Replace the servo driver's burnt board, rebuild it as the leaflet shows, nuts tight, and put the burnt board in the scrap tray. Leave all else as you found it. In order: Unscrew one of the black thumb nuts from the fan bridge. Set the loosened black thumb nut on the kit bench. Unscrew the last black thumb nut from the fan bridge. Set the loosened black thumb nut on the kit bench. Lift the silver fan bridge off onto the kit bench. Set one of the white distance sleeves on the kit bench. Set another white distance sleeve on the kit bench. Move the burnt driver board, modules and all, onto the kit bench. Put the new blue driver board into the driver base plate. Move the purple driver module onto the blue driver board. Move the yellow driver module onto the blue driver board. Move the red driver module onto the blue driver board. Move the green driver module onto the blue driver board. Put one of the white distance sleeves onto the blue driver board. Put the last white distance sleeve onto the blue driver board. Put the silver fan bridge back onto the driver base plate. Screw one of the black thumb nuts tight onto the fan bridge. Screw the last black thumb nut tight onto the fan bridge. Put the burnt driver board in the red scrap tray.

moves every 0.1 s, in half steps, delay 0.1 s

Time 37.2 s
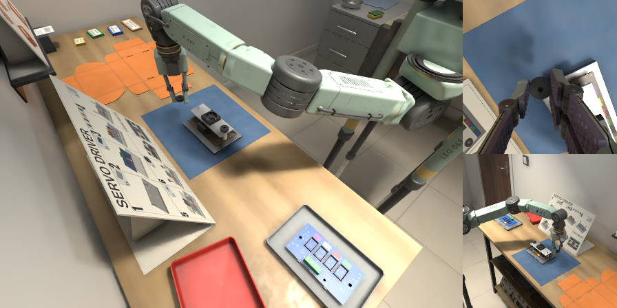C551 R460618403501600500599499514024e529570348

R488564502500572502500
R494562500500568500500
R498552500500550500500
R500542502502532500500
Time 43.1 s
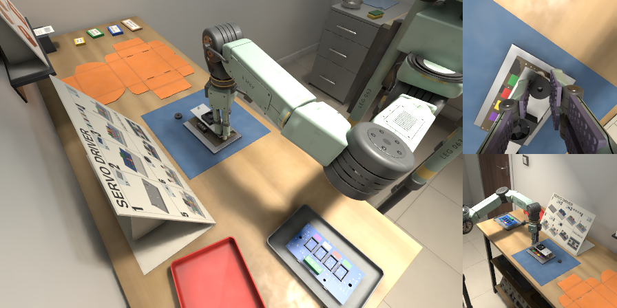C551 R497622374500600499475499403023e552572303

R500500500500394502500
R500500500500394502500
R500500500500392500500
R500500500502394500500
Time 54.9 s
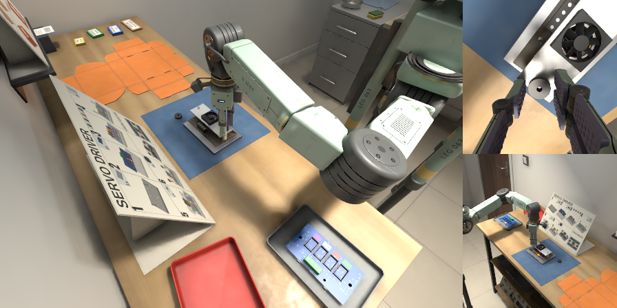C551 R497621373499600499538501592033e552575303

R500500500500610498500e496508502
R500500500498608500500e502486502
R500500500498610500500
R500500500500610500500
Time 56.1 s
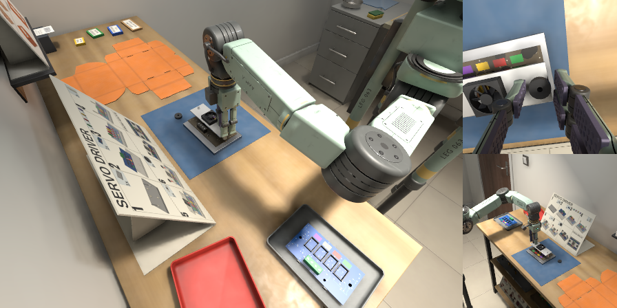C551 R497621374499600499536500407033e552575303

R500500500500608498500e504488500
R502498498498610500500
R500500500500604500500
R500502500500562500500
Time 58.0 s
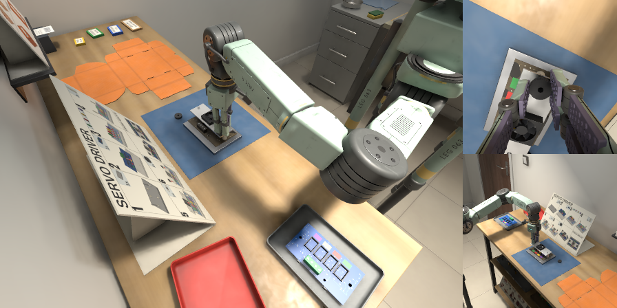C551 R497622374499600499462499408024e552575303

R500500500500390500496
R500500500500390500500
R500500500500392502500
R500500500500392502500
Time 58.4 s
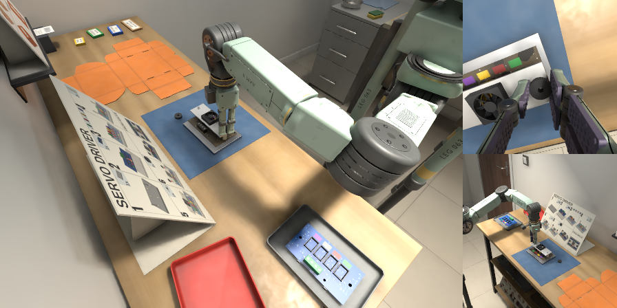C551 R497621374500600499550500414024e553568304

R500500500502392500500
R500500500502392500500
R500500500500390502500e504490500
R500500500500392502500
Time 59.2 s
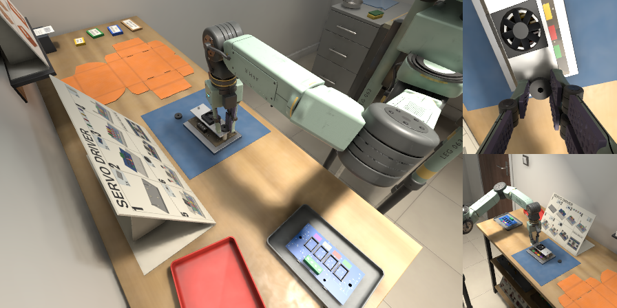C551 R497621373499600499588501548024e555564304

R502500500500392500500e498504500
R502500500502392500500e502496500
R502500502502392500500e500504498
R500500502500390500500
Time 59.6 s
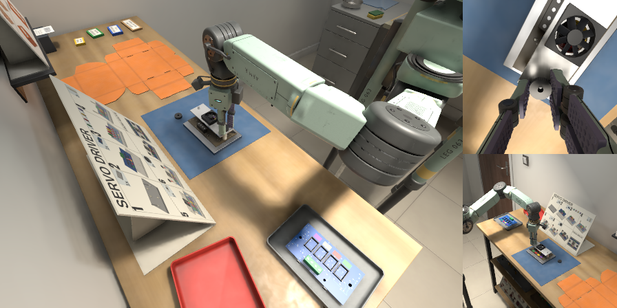C551 R497621373499600499524501597024e555563304

R500500502500390500500e500500500
R500500502502390500500e498508498
R500500502502390502500
R500500502500392502500e500504498
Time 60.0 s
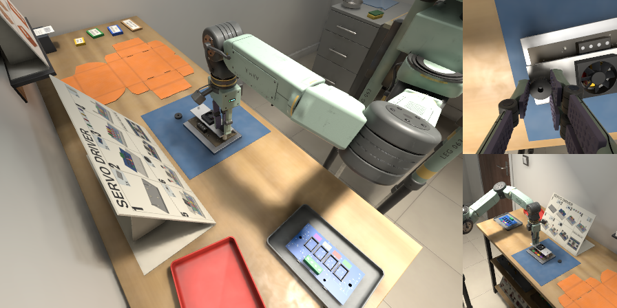C551 R497621373500600499444500583024e555563304

R500500502500390500500e498508498
R500500502502390500500
R500500502502392502500
R500500502500400502500
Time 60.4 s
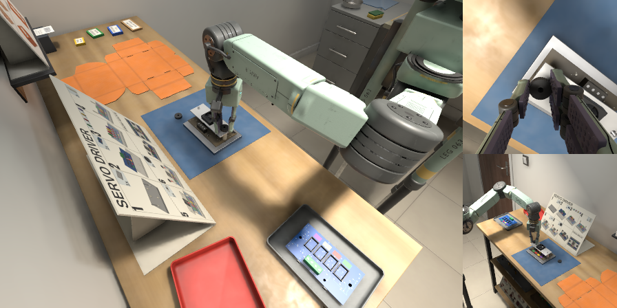C551 R497621373500600499401500515024e556561305

R500500500500438500500
R500500500500476500500
hold
hold
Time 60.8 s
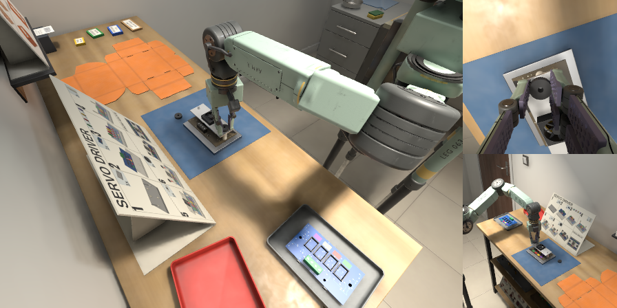C551 R497621374499600499406499467024e557556306

R500500500500502500510
R500500500500512500509
R500500500500548500500e494522492
R500500500500584500500
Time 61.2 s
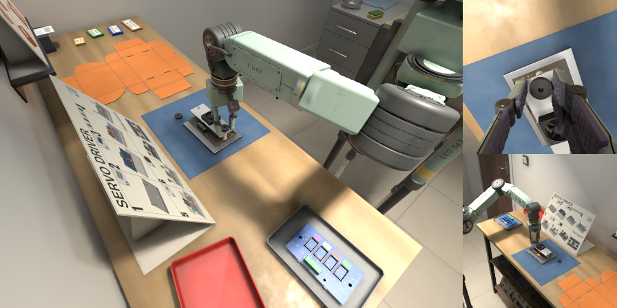C551 R497621374499600499402499482033e557558305

R500500500500602498500
R498500500500606500500
R500500500500610500500
R500500498498610500500
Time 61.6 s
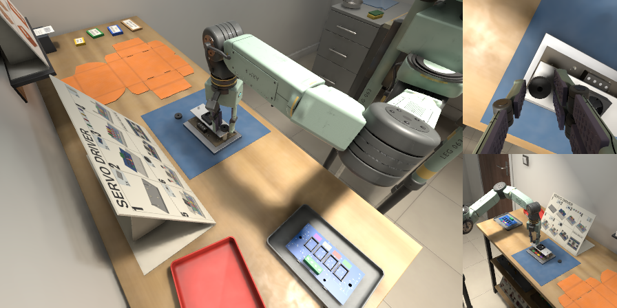C551 R497621374499600500413499549033e555563304

R500502500498608500500e490532496
R498500500500610500500
R500500500500608500500
R500500500498608500500
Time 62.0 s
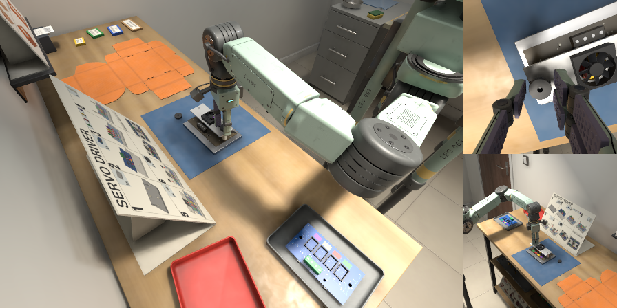C551 R497621373499600500478500598033e553570303

R500502500498606500500
R498500502498610500500
R500500500500608500500e498500502
R500500500500608498500
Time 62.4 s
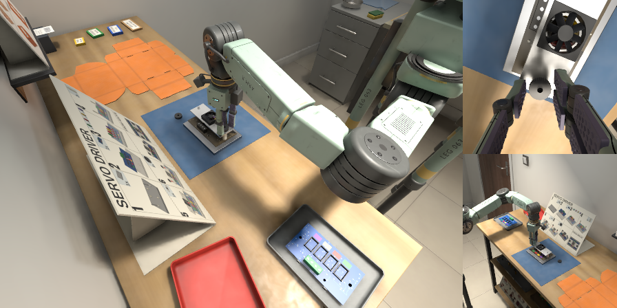C551 R497621374499600500564501577033e552574303

R500500500498610500500
R500500502500608500500e498508500
R500500500500610500500e504488500
R500500498498608500500
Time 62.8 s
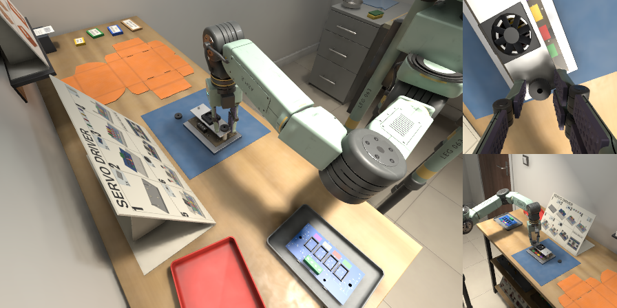C551 R497621374499600500599501515033e551576303

R500500500498608500500
R500502502500610498500e500500500
R500500500500608498500e504486500
R500498500500610500500
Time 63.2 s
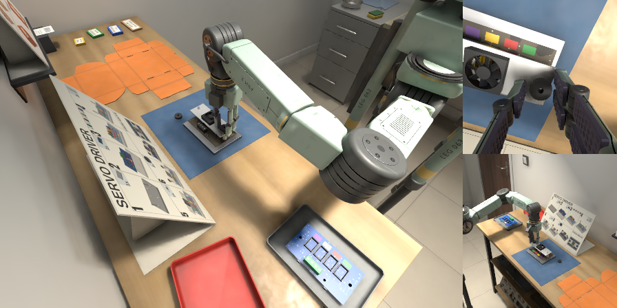C551 R497621374499600500578500438033e551575303

R500500500500608500500
R500502500498610500500e502494500
R500500500498610500500e504486500
R502498500500608500500
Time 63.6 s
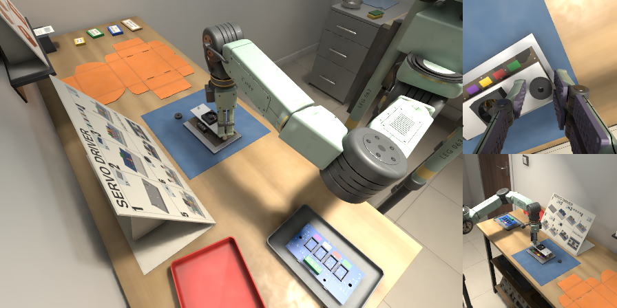C551 R497621374499600499507499400033e552575303

R500500500500608498500
R500502500498602500500
R500500500500562500500
R502500500500524500500
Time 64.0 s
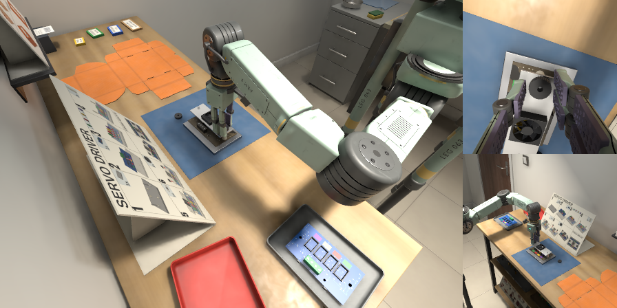C551 R497621374499600500437499422033e551578303

R500500500
hold
R500500500500498500487
hold
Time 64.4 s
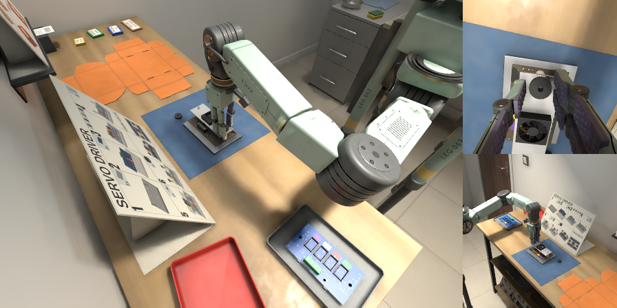C551 R497621374499600500434499425033e551578303

R500500500500488500500
R500500500500452500500
R500500500500416500500
R500500500500398500500
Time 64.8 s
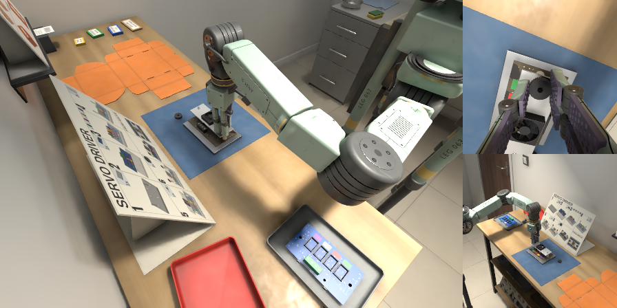C551 R497621374499600499455499411024e551577303

R500500500500394500500
R500500500500394500500
R500500500500390500500
R500500500502390502500
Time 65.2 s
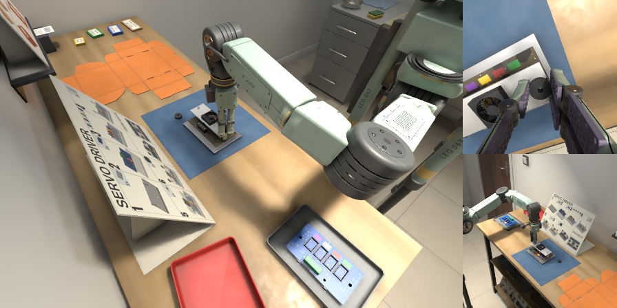C551 R497621374500600499532499405024e552572303

R500500500502390502500
R500500500500392500500
R500500500500392500500
R500500500500390500500
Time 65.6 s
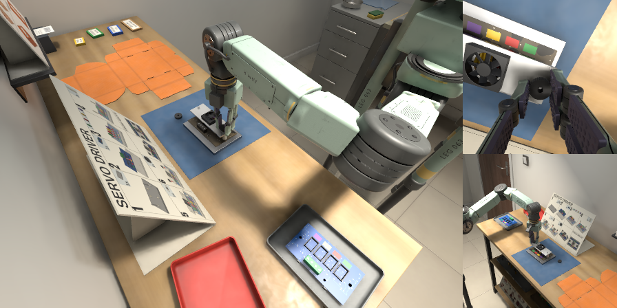C551 R497621374500600499592500460024e554567304

R500500500500392500500e504486502
R500500500500392502500e502500498
R500500500502392502500e502500498
R500500500502390502500e500506498
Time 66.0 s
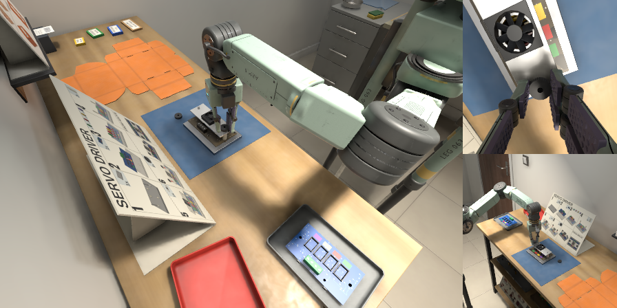C551 R497621374500600499592501539023e555563304

R500500500500390500500
R500500500500388500500e500500500
R502500500500392500500e498506498
R502500500500390500500
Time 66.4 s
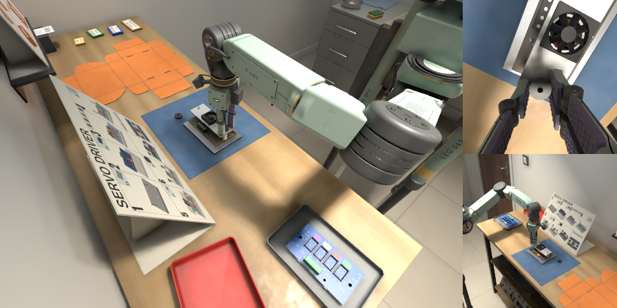C551 R497621373499600499532501595023e555563304

R502500500500394502500e500504498
R502500500500394502500
R500500500502390500500e502496500
R500500502502388500500e498508498
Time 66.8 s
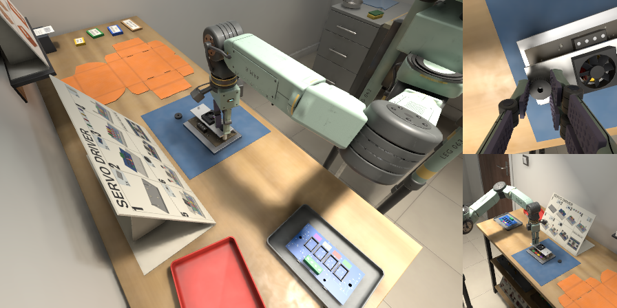C551 R497621373499600499454500589023e555562304

R500500502502390500500
R500500502502392500500e498508498
R500500502500394502500e498508498
R500500502500392502500
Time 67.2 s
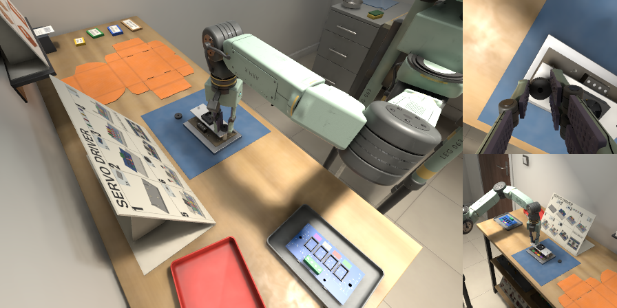C551 R497621373500600499401500515023e555563304

R500500502500400502500
R500500502500438500500
hold
hold
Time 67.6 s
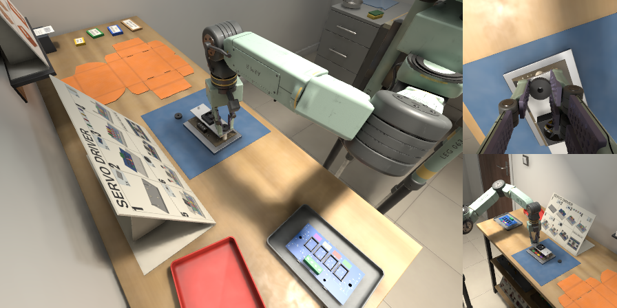C551 R497621373500600499405499467023e556559305

hold
R500500502502502500510
R500500502502512500509
R500500502500548500500
R500500500498584500500e490530492
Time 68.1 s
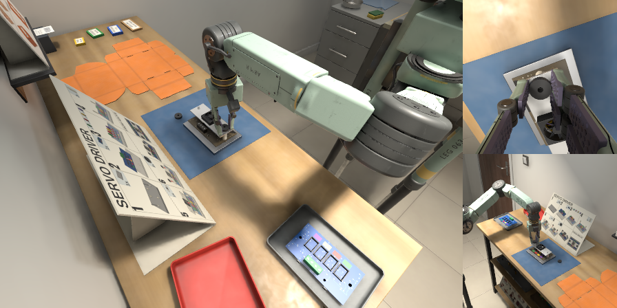C551 R497621374500600500403500475032e556560305

R500500498500602500500
R500500498500606500500
R500500498500606500500
R500500500498606500500
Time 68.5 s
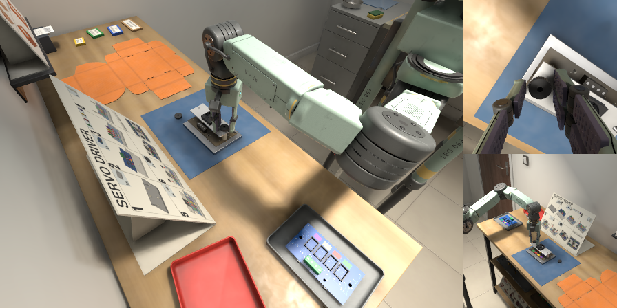C551 R497621374499600500408500540033e554566304

R500500500498606500500
R500500500500608500500e490530500
R498500500500608500500
R498502500498608500500
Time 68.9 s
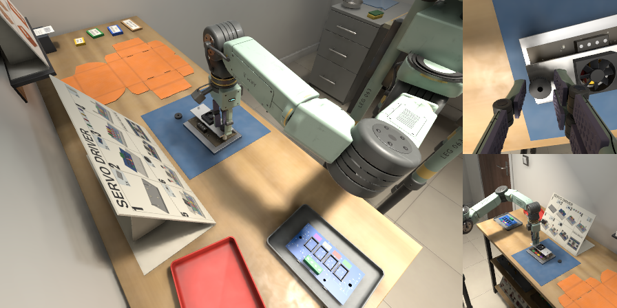C551 R497621373499600500476500597033e552573303

R500500500498606500500
R500500500500608500500e502494500
R500500500500608498500
R500500500498608500500
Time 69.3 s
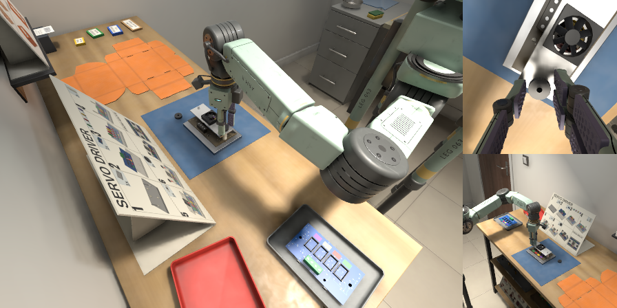C551 R497621374499600500544501590033e552574303

R500500502500608500500e500500500
R500500500500600498500e504486500
R500500498500562500500
hold
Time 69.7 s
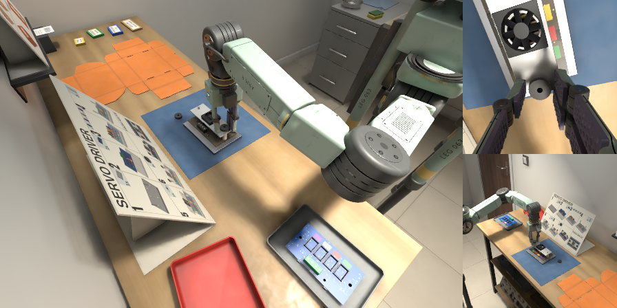C551 R497621374500600500595500532033e552574303

hold
hold
R500500502500498500487
R500500500500488500500
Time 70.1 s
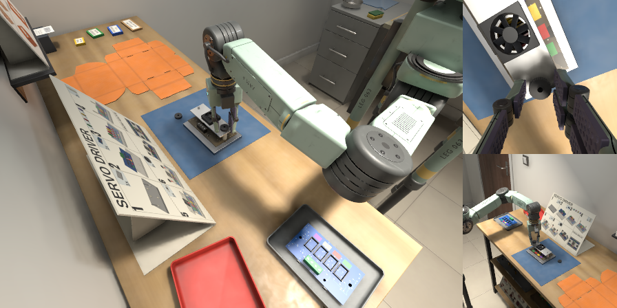C551 R497621374499600500597501523033e552574303

R500500500500454500500
R500500500500418500500
R500498500500398500500
R500498500500394500500
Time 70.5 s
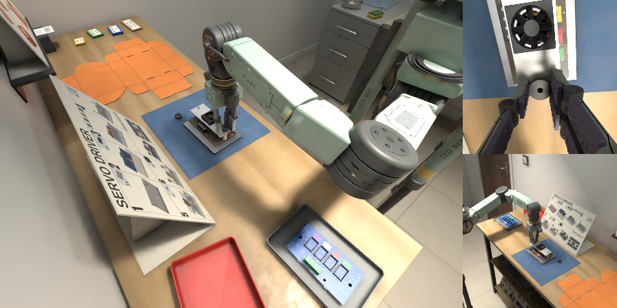C551 R497621373499600500572501569024e553570303

R500498500500394500500
R500500500500392500500
R502498500500392502500
R502498500500392502500e508480502
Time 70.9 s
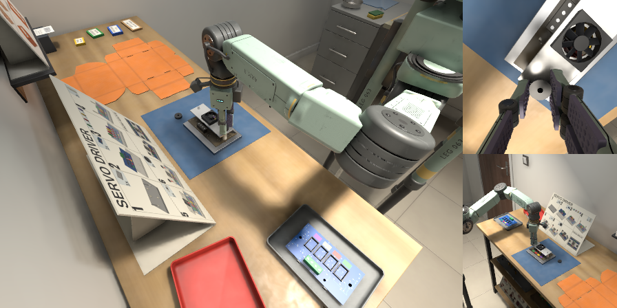C551 R497621373500600499510501600023e554565304

R502500500502392500500e500504498
R500498502502392500500
R500498502500392500500e500500500
R500498502500390502500e498508498
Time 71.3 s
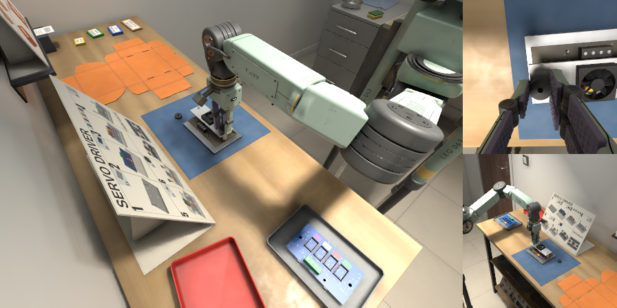C551 R497621373500600499427500568023e555562304

R500498502502392502500
R500496502502392502500e500502498
R500496502500394500500e498504500
R500498500500402500500
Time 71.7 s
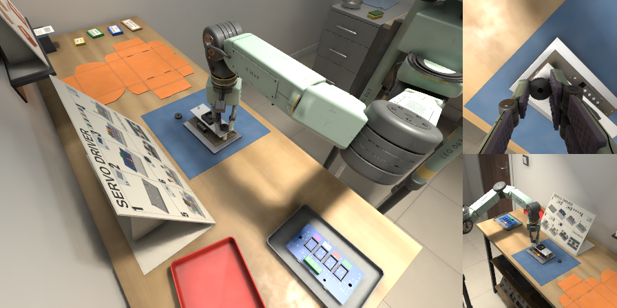C551 R497621374499600499400499504023e555563304

R500498500500436500500
R500498500500478500500
hold
hold
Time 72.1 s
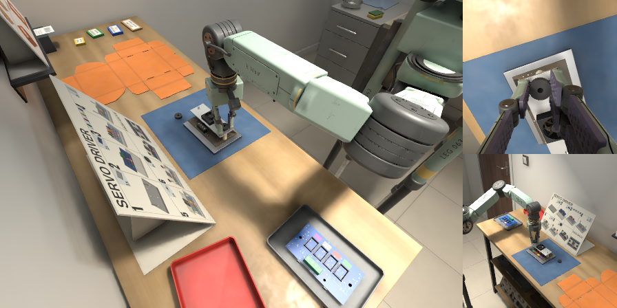C551 R497620374500600499406499466023e556560305

R500492500
R502484496500504500500
R508476472500522500500
R514472442500544500500
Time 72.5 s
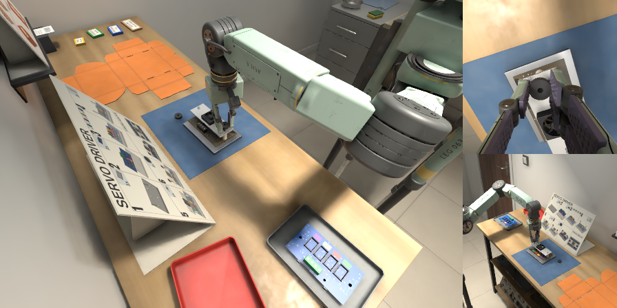C551 R498617371499600499404499473023e558559304

R518482418500560500500
R520502408500570498500e550540442
R518534416500574498500
R514560434500572498500
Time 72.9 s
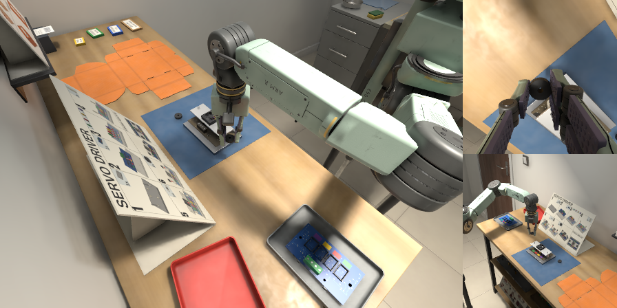C551 R501616355499600500401499516023e566564295

R510578460498570500500
R504584482498564500500
R500568496500544500500
R500546500500524500500
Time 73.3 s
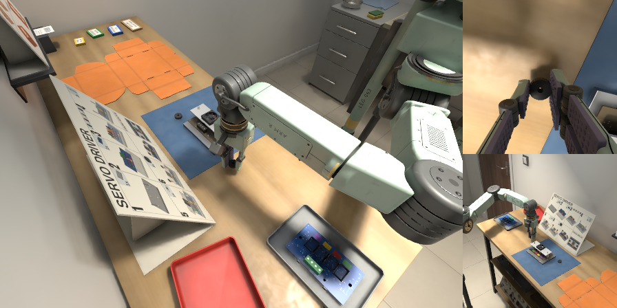C551 R503633347500600500420500561023e571576288

R502526500500512500500
hold
hold
R500500500500498500512
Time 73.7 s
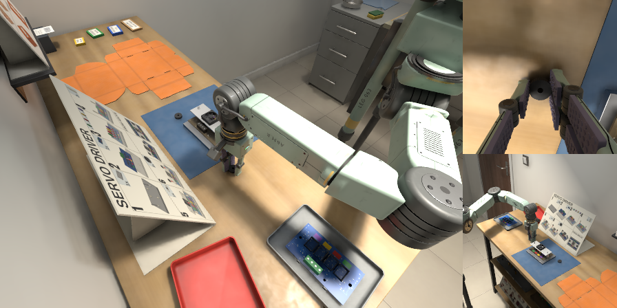C551 R503638347500600500426500567023e571580287

hold
R500500500500500500500
hold
hold
